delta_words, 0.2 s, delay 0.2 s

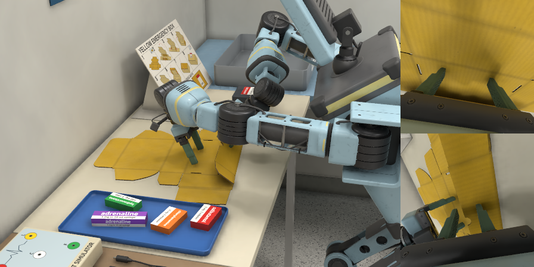R 50 788 1634, -61 78 13, 76 63 -18, 38. L -45 823 1613, 36 93 -6, 18 0 98, 90. Base. Camera 1690, -2 42 91, 100 4 0

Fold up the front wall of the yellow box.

R left 5 down 12 away 3 tipright 1 open 2 L right 3 down 13 tipright 1 open 1 B500500500
